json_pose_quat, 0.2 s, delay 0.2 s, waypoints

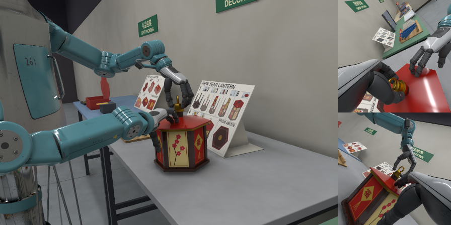R 455 86 148, 33 53 -78, 47 62 63, 96, tips 15 -12 123, 21 101 125, 4 106 125. L 504 181 227, -1 1 -100, -81 59 1, 35, tips 15 -22 124, 21 -71 126, 4 -71 125. Base. Camera 451 -769 385, 2 98 -19, 100 -4 -7
{"right": {"position": [0.455, 0.086, 0.148], "rotation": [0.080, 0.291, 0.896, 0.324], "gripper": 0.096, "thumb": [0.015, -0.012, 0.123], "index": [0.021, 0.101, 0.125], "middle": [0.004, 0.106, 0.125]}, "left": {"position": [0.504, 0.181, 0.227], "rotation": [0.001, 0.454, -0.891, -0.005], "gripper": 0.035, "thumb": [0.015, -0.022, 0.124], "index": [0.021, -0.071, 0.126], "middle": [0.004, -0.071, 0.125]}, "base": [0.000, 0.000, 0.000]}

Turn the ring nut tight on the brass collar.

{"right": {"position": [0.454, 0.085, 0.141], "rotation": [0.078, 0.290, 0.901, 0.314], "gripper": 0.086, "index": [0.021, 0.091, 0.128], "middle": [0.004, 0.105, 0.126]}, "left": {"position": [0.506, 0.180, 0.227], "rotation": [0.000, 0.779, -0.626, 0.000], "gripper": 0.017, "thumb": [0.015, -0.030, 0.124], "index": [0.021, -0.064, 0.125], "middle": [0.004, -0.066, 0.125]}}
